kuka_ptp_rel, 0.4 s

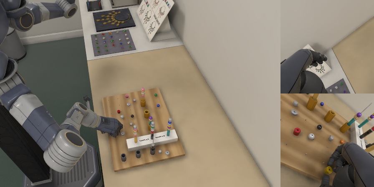R joints 52 74 -140 114 3 -62 114, 388 -182 16, 3 4 -100, 99 -10 3, 11, tips 17 29 106, 17 65 108, 6 43 74, -10 41 67, -21 39 60. L joints 47 77 -28 93 51 -115 13, 505 338 417, 0 0 -100, -100 0 0, 96, tips 15 12 123, 21 -106 124, 4 -106 125, -13 -107 122, -28 -104 102. Torso joints 626. Base. Camera 390 -814 974, 15 65 -74, 97 -23 -1

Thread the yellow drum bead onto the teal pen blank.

R: PTP_REL {A1 -0.01, A2 0.21, A3 0.23, A4 0.39, A5 0.28, A6 -0.25, A7 -0.16}
R: GRIP(2.6)
R: SET_thumb({thumb_x 0.5, thumb_y 1.5, thumb_z 0.0})
R: SET_index({index_x 0.0, index_y -3.9, index_z 0.0})
